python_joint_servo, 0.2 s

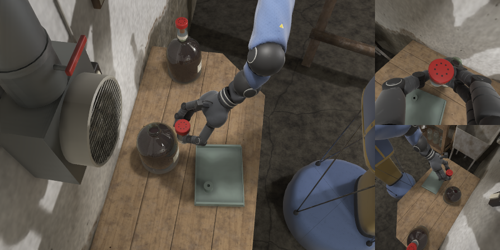R joints 122 6 -110 111 -58 -18 -103, 766 224 1099, 63 27 -73, 46 -89 7, 31, tips 0 -26 175, 15 28 178, -15 28 178. Torso joints 641. Base. Camera 613 745 2057, 14 -49 -86, -98 -20 -4
arm.servo_j([2.138, 0.109, -1.915, 1.943, -1.009, -0.321, -1.803])
arm.gripper.move(0.031)
arm.move_thumb(0.000, -0.026, 0.175)
arm.move_index(0.015, 0.028, 0.178)
arm.move_middle(-0.015, 0.028, 0.178)
torso.move(0.641)
base.move(0.000, 0.000, 0.000)

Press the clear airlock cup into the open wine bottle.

arm.servo_j([2.127, 0.121, -1.924, 1.909, -0.994, -0.312, -1.851])
arm.gripper.move(0.016)
arm.move_thumb(0.000, 0.009, 0.158)
arm.move_index(0.015, -0.003, 0.166)
arm.move_middle(-0.015, -0.002, 0.166)
